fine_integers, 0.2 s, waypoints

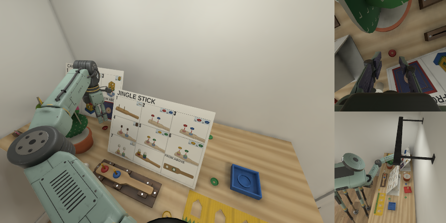R 763 351 94, -8 4 -100, 67 74 -3, 46. Base. Camera 242 1 543, 78 0 -62, 0 -100 0
76343,35122,9406,-11009,-28445,-114,4568,0,0,0

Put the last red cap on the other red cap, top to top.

76324,35114,9014,-10229,-28614,-28,4568,-1,-6,0
